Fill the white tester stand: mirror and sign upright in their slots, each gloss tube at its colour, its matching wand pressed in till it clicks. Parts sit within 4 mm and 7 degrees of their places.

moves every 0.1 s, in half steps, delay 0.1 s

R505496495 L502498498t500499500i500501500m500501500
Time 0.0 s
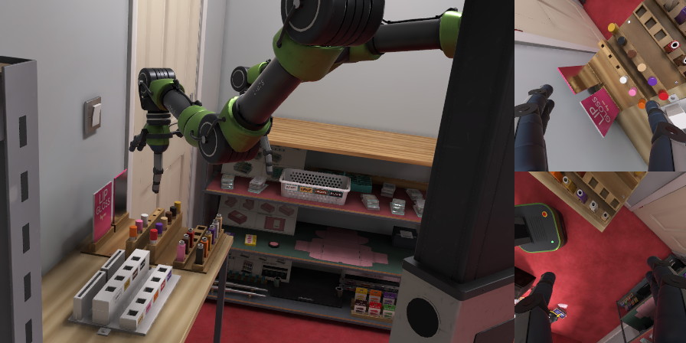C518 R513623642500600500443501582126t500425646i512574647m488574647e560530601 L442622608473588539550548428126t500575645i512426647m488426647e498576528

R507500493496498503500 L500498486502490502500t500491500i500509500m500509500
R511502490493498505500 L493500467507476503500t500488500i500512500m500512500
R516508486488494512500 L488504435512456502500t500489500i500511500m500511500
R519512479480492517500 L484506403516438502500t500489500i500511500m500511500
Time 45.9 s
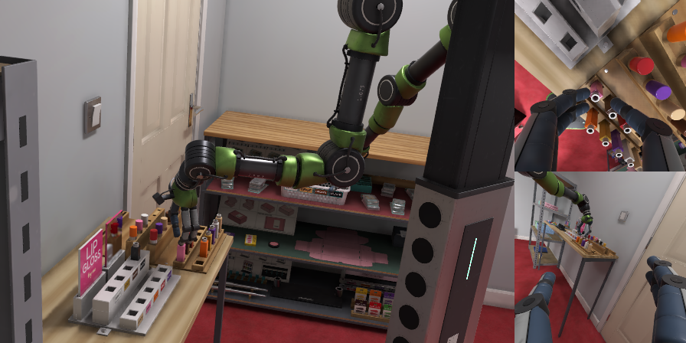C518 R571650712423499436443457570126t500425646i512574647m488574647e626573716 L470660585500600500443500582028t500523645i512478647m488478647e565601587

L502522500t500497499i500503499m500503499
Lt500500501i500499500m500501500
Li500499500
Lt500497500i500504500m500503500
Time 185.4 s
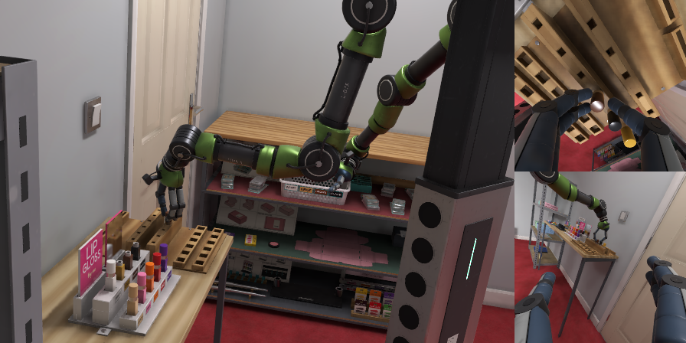C518 R571650712423499436443457570126t500425646i512574647m488574647e626573716 L457659619500600500438500578021t500519645i512481646m488481646e553600590

Lt500497501
Lt500497501i500503501m500503501
Lt500495500i500506500m500506500
Lt500495500i500506500m500506500
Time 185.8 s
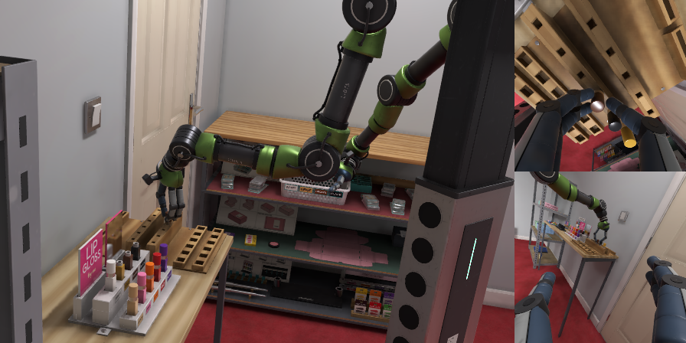C518 R571650712423499436443457570126t500425646i512574647m488574647e626573716 L457659619500600500438500578016t500516646i512484647m488484647e553600590

Lt500495500i500506500m500506500
Lt500496498i500504498m500504498
Lt500487494i500510495m500510495
Lt500479489i500516492m500516492
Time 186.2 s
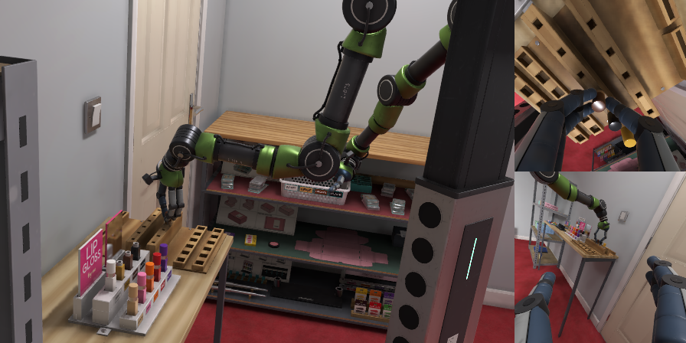C518 R571650712423499436443457570126t500425646i512574647m488574647e626573716 L457659619500600500438500578010t500514646i512487647m488487647e553600590

Lt500477488i500518492m500517492
L502494500m500517492
L502474500t500479489i500518492
L502452500
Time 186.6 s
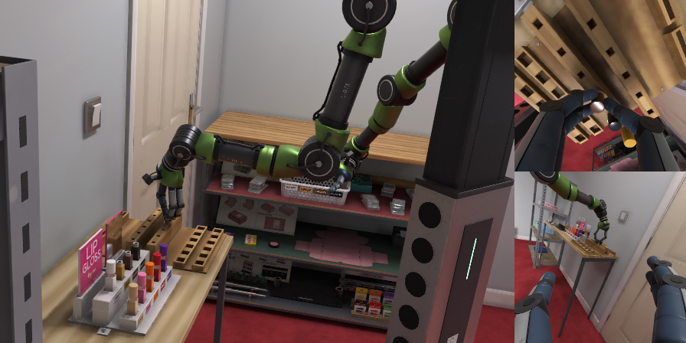C518 R571650712423499436443457570126t500425646i512574647m488574647e626573716 L457658619500600500438500578007t500512644i512487646m488488646e553600590

L502434500
L501428496
L497430476500502500500
L492438449
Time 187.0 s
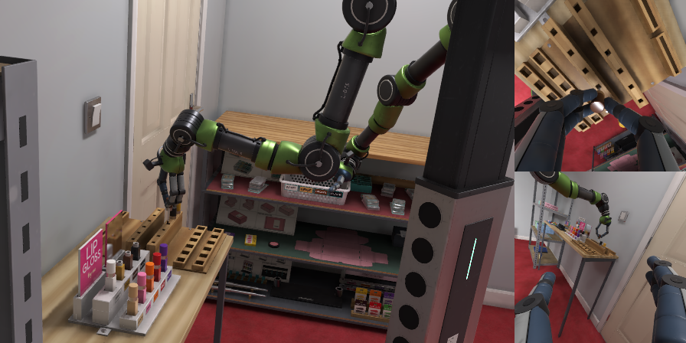C518 R571650712423498436443457570126t500425646i512574647m488574647e626573716 L457647618500600500438500578007t500512644i512487646m488488646e553600590

L488450417500506498500
L484460393498508498500
L481468382498512498500
L482472377498512498500
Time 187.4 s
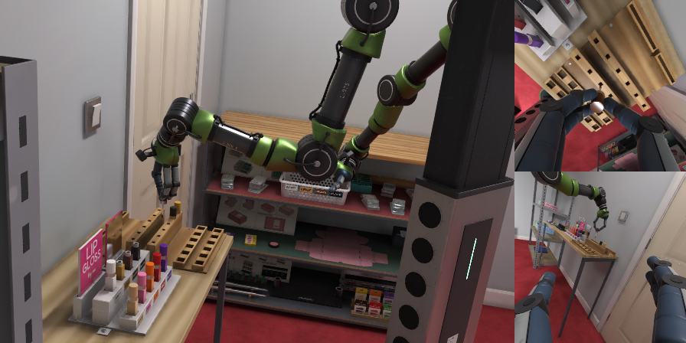C518 R571650712423498436443457570126t500425646i512574647m488574647e626573716 L454638603500600499441500581007t500512644i512487646m488488646e550600588

L480474378495514497500
L482472377495514497500
L480472378496514499500
L482472375496514499500
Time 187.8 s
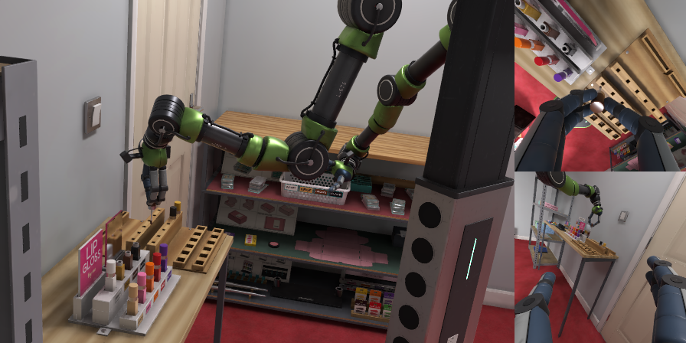C518 R571650712423499436443457570126t500425646i512574647m488574647e626573716 L450634581501600498448503585007t500512644i512487646m488488646e543598583

L482474377498512498500
L482476377498512498500
L483484385498510498500
L485494397t500480490
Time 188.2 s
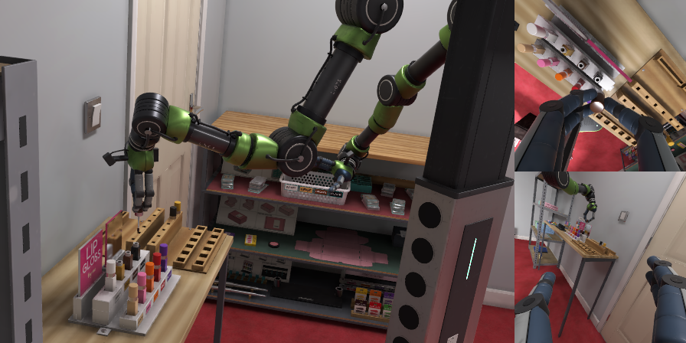C518 R571650712423499436443457570126t500425646i512574647m488574647e626573716 L446630559502600497455504589007t500512644i512487646m488488646e533594575

L492514428498504498500
L498526460
L502526486
hold
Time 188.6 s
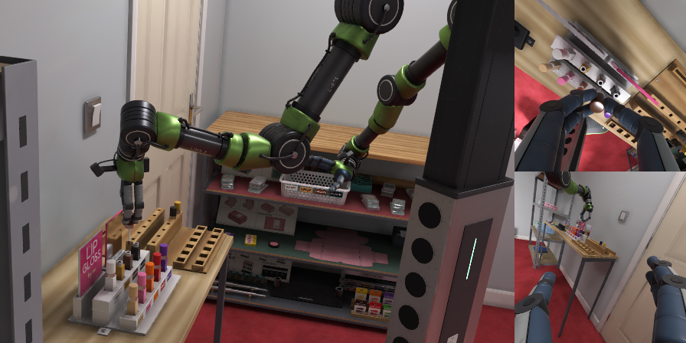C518 R571650712423499436443457570126t500425646i512574647m488574647e626573716 L444633547503600496458505590007t500512644i512487646m488488646e528590569

L502504500
hold
hold
hold
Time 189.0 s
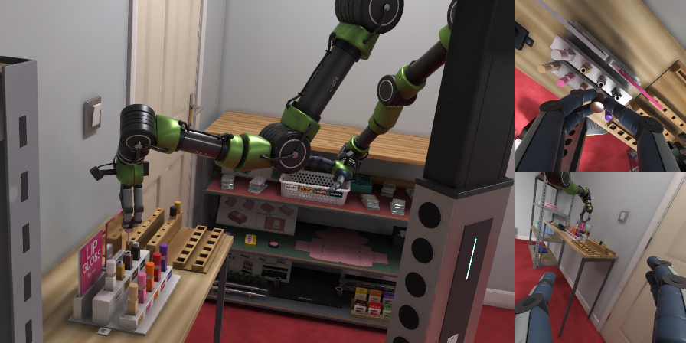C518 R571650712423499436443457570126t500425646i512574647m488574647e626573716 L444634547503600495457505590007t500512644i512487646m488488646e528590569

L502500502498500500500
L502504502498500498500
L502524502
L504544501
L504558499
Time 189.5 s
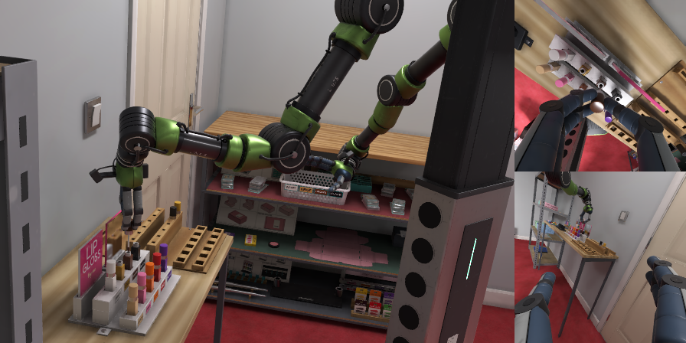C518 R571650712423499436443457570126t500425646i512574647m488574647e626573716 L444637547504600494458507590007t500512644i512487646m488488646e528590569

L504558499
L502548500
L504536499
L504520499
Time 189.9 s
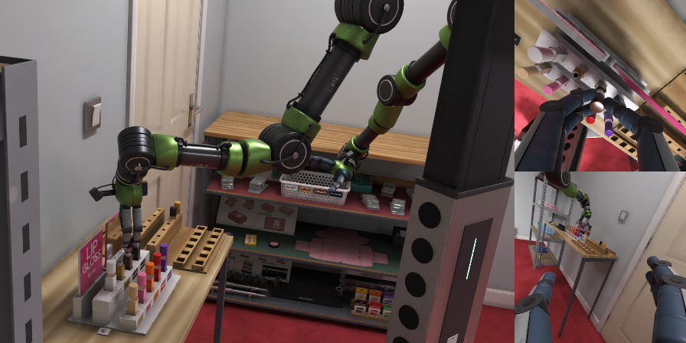C518 R571650712423499436443457570126t500425646i512574647m488574647e626573716 L444647547504600494458507590007t500512644i512487646m488488646e529590570

hold
hold
hold
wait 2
L502506500t500481491i500519491m500518492
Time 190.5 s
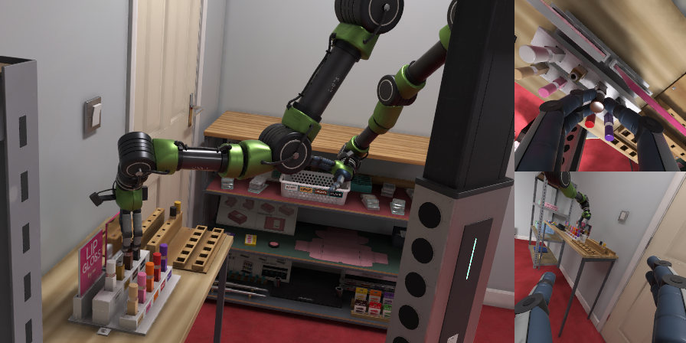C518 R571650712423499436443457570126t500425646i512574647m488574647e626573716 L444649547504600494458507590007t500512644i512487646m488488646e529591570

L502514500
L502520500
L504526501
L504526501
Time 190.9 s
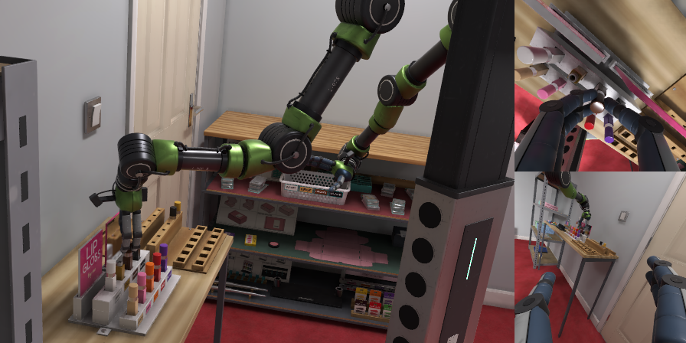C518 R571650712423498436443457570126t500425646i512574647m488574647e626573716 L444650547503600494458507590007t500512644i512488646m488488646e528590569

Lt500480490i500517493m500517493
L504524499
hold
hold
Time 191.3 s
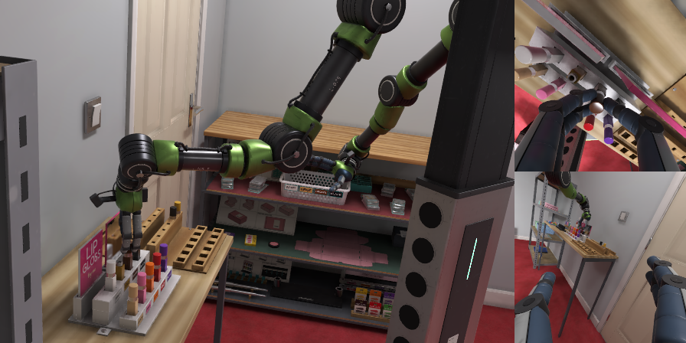C518 R571650713423498436443457570126t500425646i512574647m488574647e626573715 L444650547503600494457507590007t500511643i512487646m488488646e528590570

hold
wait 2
L504510499t500485494i500514495m500514495
L504498499t500495498i500505499m500505499
L504496499t500501500i500499500m500499500
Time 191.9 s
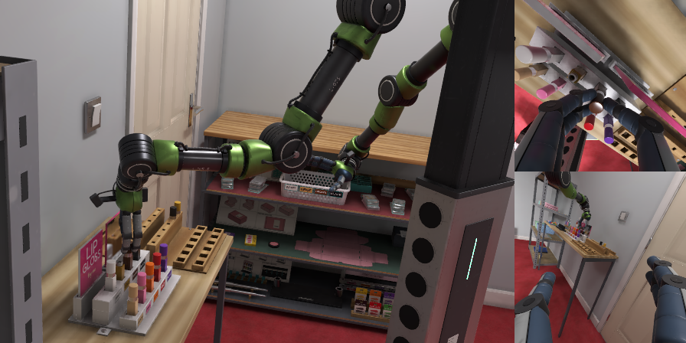C518 R571650713423498436443457570126t500425646i512574647m488574647e626573716 L444650547503600494458507590007t500511644i512487646m488487646e528590570

L504494499t500502500i500498500m500498500
L504478499t500502499i500497499m500497499
L505458503t500503500i500496500m500496500
L508450525500498500500t500508501i500494500m500492500
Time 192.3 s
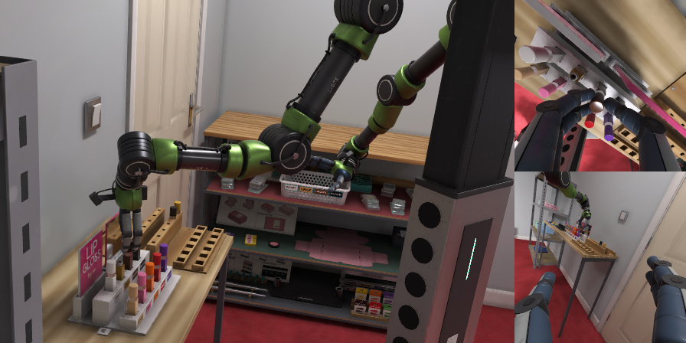C518 R570650712423499436443457570126t500425646i512574647m488574647e626573716 L444648547504600494458507590013t500514644i512484646m488485646e529591570

L512458551t500508501i500494500
L516476583502496500500t500506501i500496500
L519490602502494502500t500503501m500499500
L523500616502490502500
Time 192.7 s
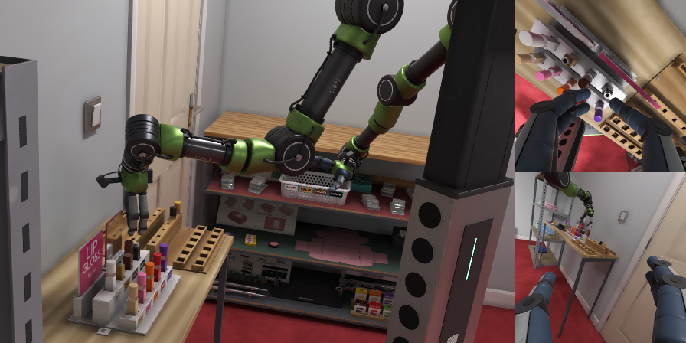C518 R571650712423499436443457570126t500425646i512574647m488574647e626573716 L446641557504600495456506590027t500522645i512478646m488478646e532593573

L524504620502490502500
L524504620505488503500
L524506620505488503500
L524506620505488503500
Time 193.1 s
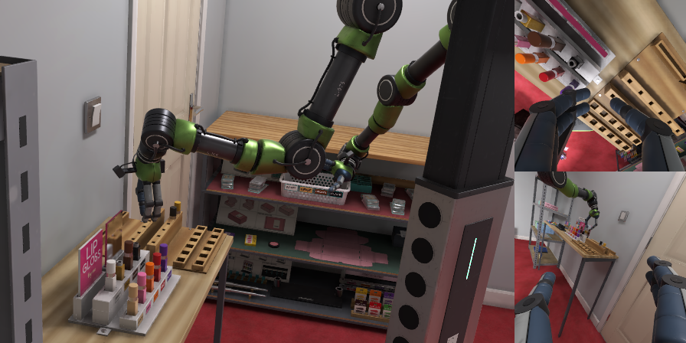C518 R571650712423499436443457570126t500425646i512574647m488574647e626573716 L450642579503600496450505586028t500523645i512478646m488478646e540597581

L524506620503488504500
L523506618503488504500
L523506618505490503500
L523508618505490503500
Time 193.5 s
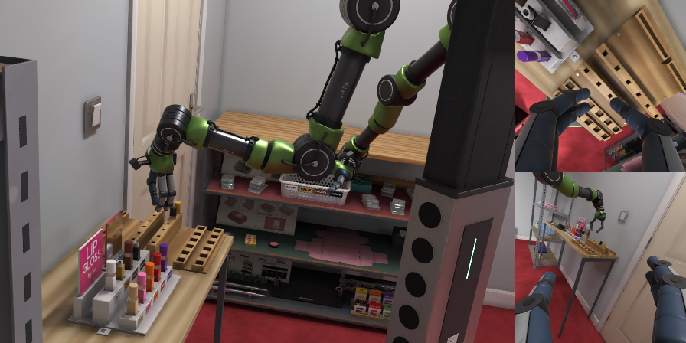C518 R571650712423499436443457570126t500425646i512574647m488574647e626573716 L453643601501600497443503582028t500523645i512478646m488478646e548599587

L521508618505490503500
L521516612502492502500
L518522598502494502500
L514534569
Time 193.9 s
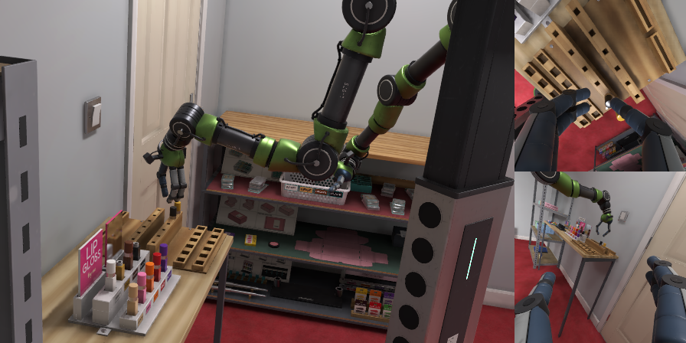C518 R571650712423499436443457570126t500425646i512574647m488574647e626573716 L457646622500600499439501579028t500523645i512478646m488478646e552600591

L509538537
L504530514
L502516502
hold
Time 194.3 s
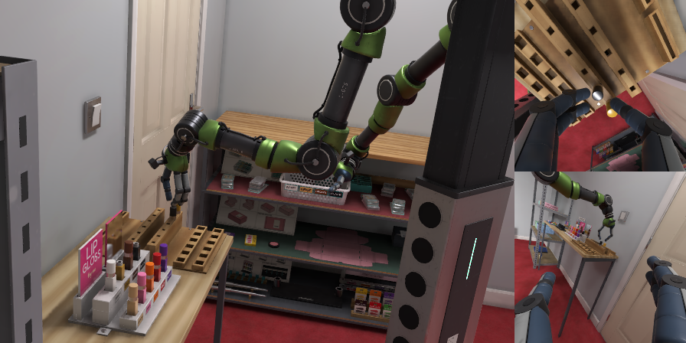C518 R571650713423499436443457570126t500425646i512574647m488574647e626573716 L458652629500600499438500579028t500523645i512478646m488478646e553600592

hold
hold
L502514498
L502528498502500500500t500498500i500503500m500502500
L502536498t500497499i500502499
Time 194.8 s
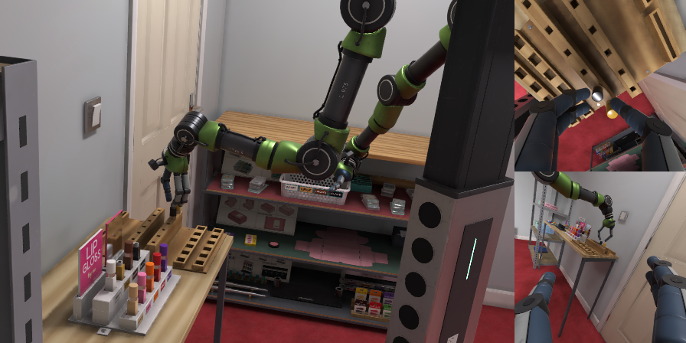C518 R571650713423499436443457570126t500425646i512574647m488574647e626573716 L458653629499600500438500579028t500523645i512478646m488478646e553600592

L502534498t500498500i500502500
L502522500t500496499i500502499m500503499
Lt500500501i500501501m500501501
Lt500498500i500501500m500502500
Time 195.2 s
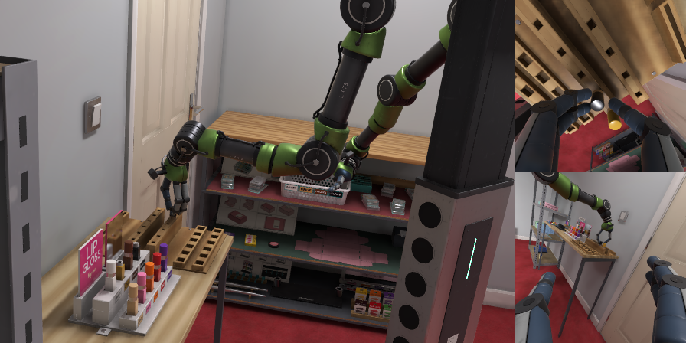C518 R571650712423499436443457570126t500425646i512574647m488574647e626573716 L458659629500600500438500579023t500520645i512480646m488480646e553600592

Lt500498501i500501501m500502501
L502498498t500495500i500504500m500505500
Lm500505500
Lt500495500i500505500m500506500
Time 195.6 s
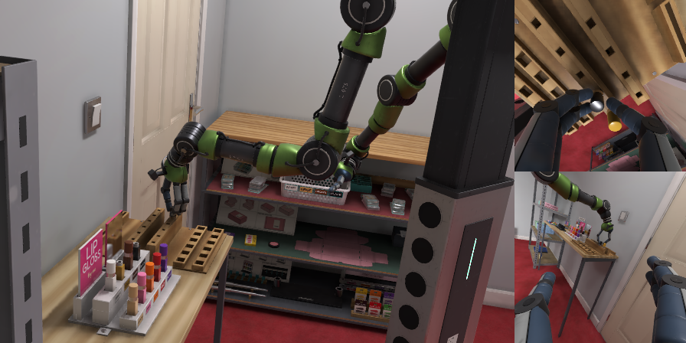C518 R571650713423499436443457570126t500425646i512574647m488574647e626573716 L458659629500600501438499579016t500516646i512482647m488484647e553600592

Lt500495500i500505500m500506500
Lt500500499m500506500
Lt500495498i500504499m500505498
Lt500486493i500510496m500510495
Lt500477489i500515493m500515492
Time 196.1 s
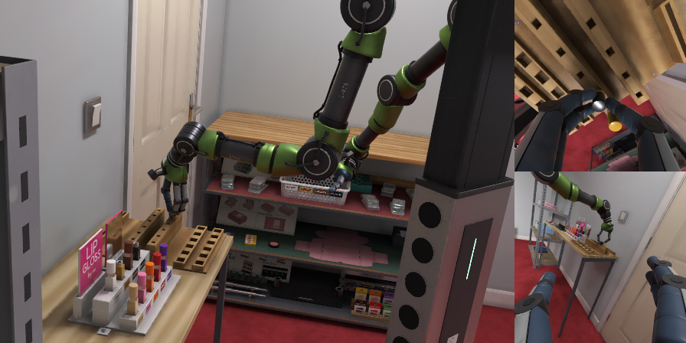C518 R571650712423499436443457570126t500425646i512574647m488574647e626573716 L458659629500600500438499579011t500515646i512486647m488488648e553600592

Lt500477488i500516492m500516492
L502494500i500517492m500517492
L502476500
L502454500t500480490
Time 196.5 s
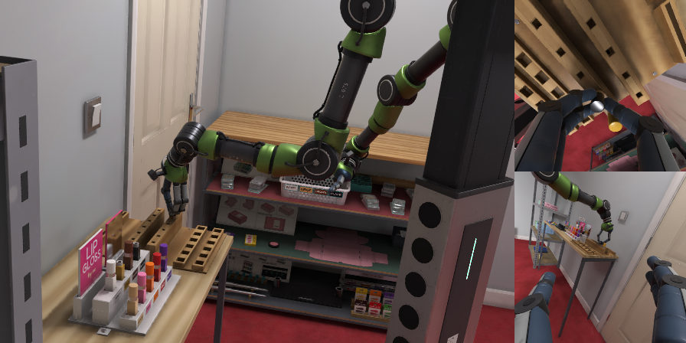C518 R571650712423499436443457570126t500425646i512574647m488574647e626573716 L458659629500600500438500579007t500512644i512486646m488489646e553600592

L500436500
L501428496
L497430476
L493436453500502500500
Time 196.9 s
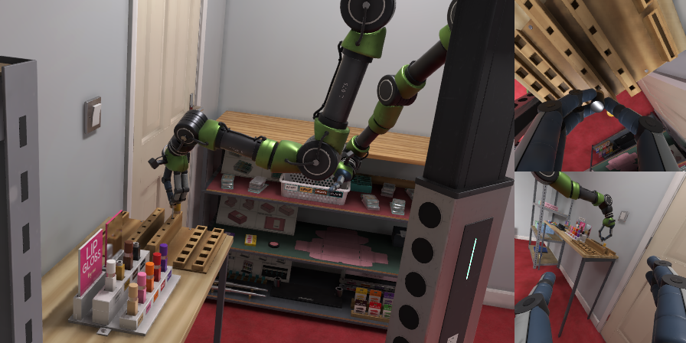C518 R571650712423498436443457570126t500425646i512574647m488574647e626573716 L458649629500600501438499579007t500512644i512486646m488489646e553600592

L488450421498506498500
L485460399498510498500
L481468384498512498500
L480470380498512498500
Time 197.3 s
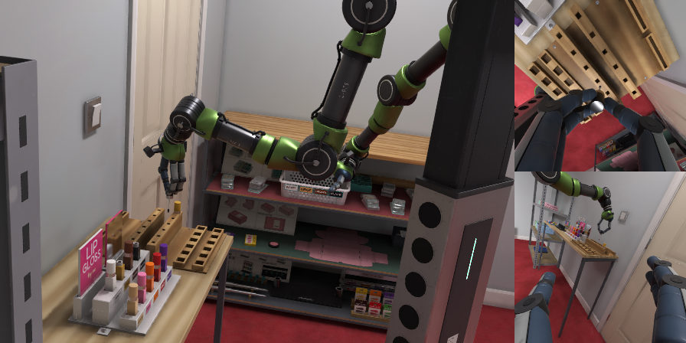C518 R571650713423498436443457570126t500425646i512574647m488574647e626573716 L456640617500600500441500580007t500512644i512486646m488489646e551600590

L482472379495514497500
L482474379495514497500
L482474379495514497500
L480474380496514499500
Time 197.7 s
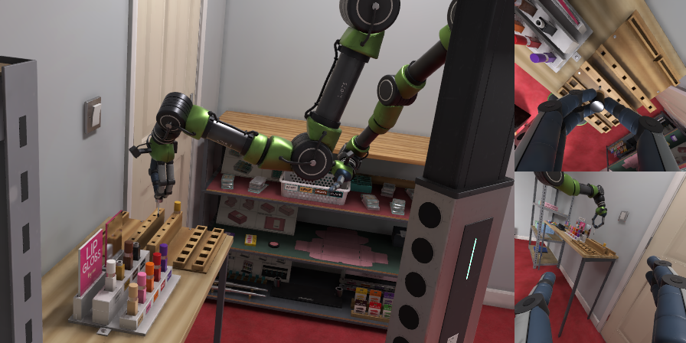C518 R571650712423499436443457570126t500425646i512574647m488574647e626573716 L453635595501600498448502585007t500512644i512486646m488489646e545598586

L482474379498514498500
L482474379498512498500
L483482387498510498500
L485494401
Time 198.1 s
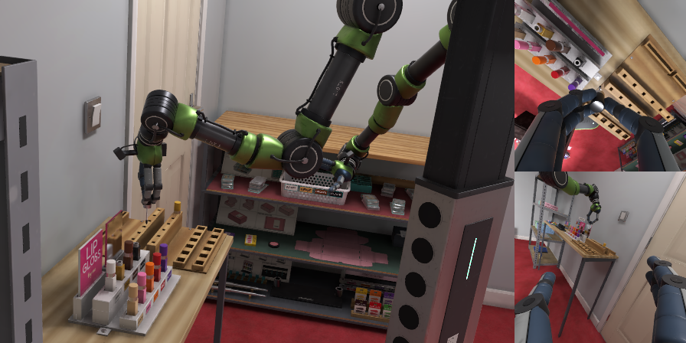C518 R571650712423499436443457570126t500425646i512574647m488574647e626573716 L449630573502600497455504589007t500512644i512486646m488489646e537596580

L492514432498504500500
L496528462
L500526486
L501514496
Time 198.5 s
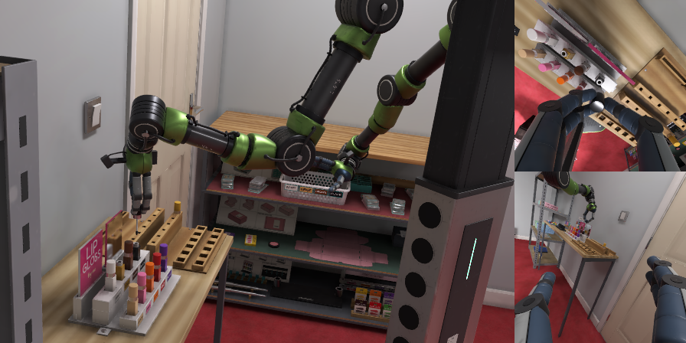C518 R571650712423499436443457570126t500425646i512574647m488574647e626573716 L446632560502600496458504591007t500512644i512486646m488489646e532593575

hold
hold
hold
hold
hold
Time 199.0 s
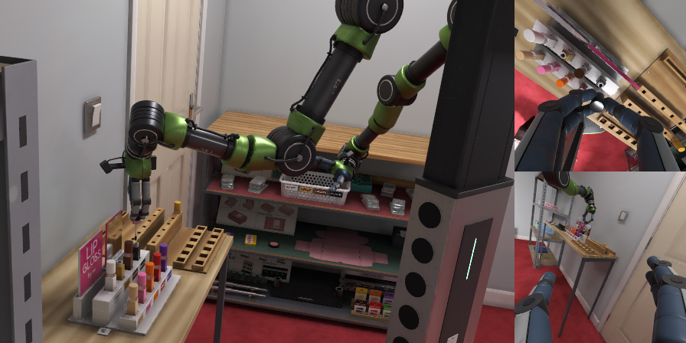C518 R571650712423499436443457570126t500425646i512574647m488574647e626573716 L446634559502600496458505591007t500512644i512486646m488489646e532593574

L504498501
hold
L504496501
hold
hold
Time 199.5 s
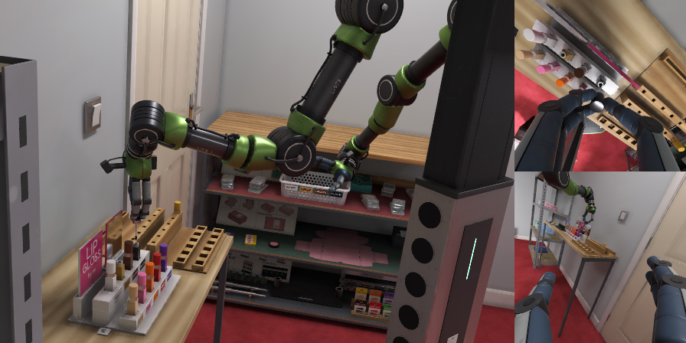C518 R571650712423499436443457570126t500425646i512574647m488574647e626573716 L446634559502600496458505591007t500512644i512486646m488489646e533593575

hold
L502500500501500496500
L502506500503500493500t500481491i500518492
L502524500503500493500
L502544500
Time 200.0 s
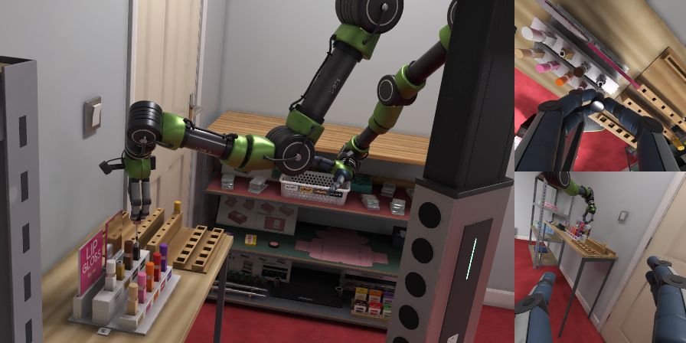C518 R571650712423499436443457570126t500425646i512574647m488574647e626573716 L446635559505600497458505591007t500512644i512486646m488489646e532593574

L502556500
L504558499
L504548499
L504536499
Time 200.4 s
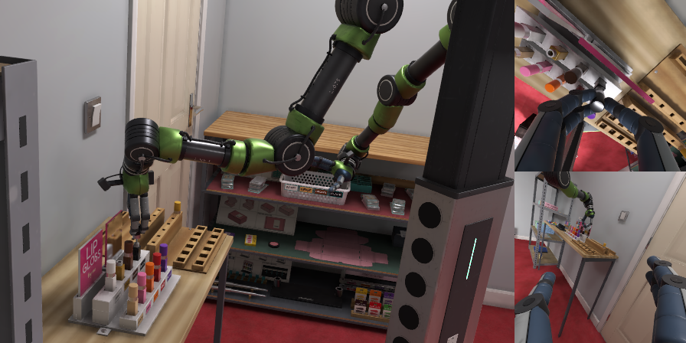C518 R571650712423499436443457570126t500425646i512574647m488574647e626573716 L446645559506600497458505591007t500512644i512486646m488489646e532593574

L504520499
hold
hold
hold
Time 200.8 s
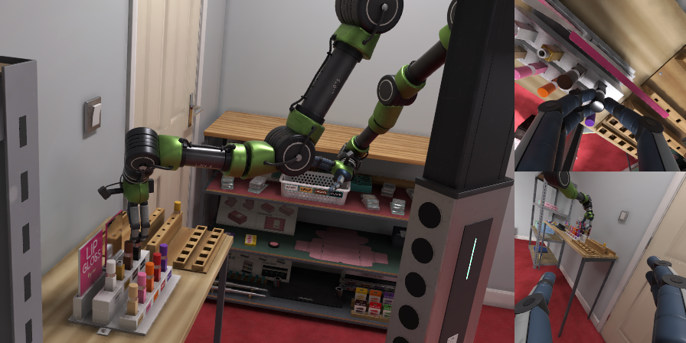C518 R571650712423499436443457570126t500425646i512574647m488574647e626573716 L446649559506600497458505591007t500512644i512486646m488489646e532593574

L502506500
L502516500
L502522500
L504526499
L504526499
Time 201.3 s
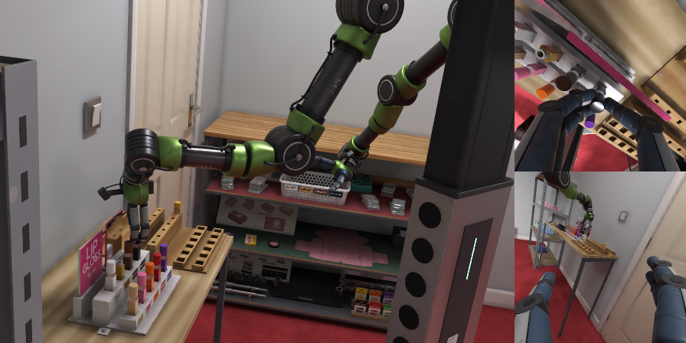C518 R571650712423498436443457570126t500425646i512574647m488574647e626573716 L446650559505600497458505591007t500512644i512486646m488489646e532593574

Lt500480490i500516494
hold
L504524499
hold
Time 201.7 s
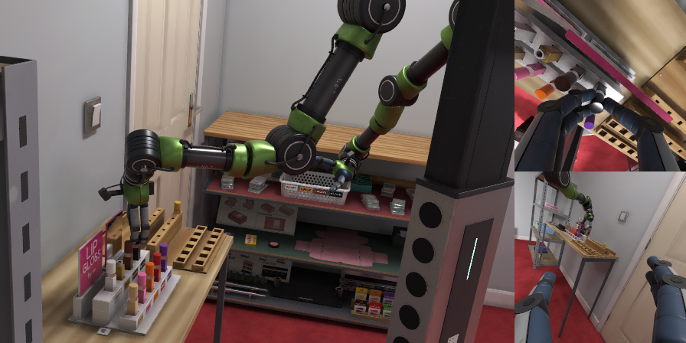C518 R571650713423498436443457570126t500425646i512574647m488574647e626573715 L446650559505600497458505591007t500511643i512486646m488488646e532593574

hold
L504510499t500485493i500513495m500513495
L504500499t500495498i500505499m500505499
L504498499t500501500i500499500m500499500
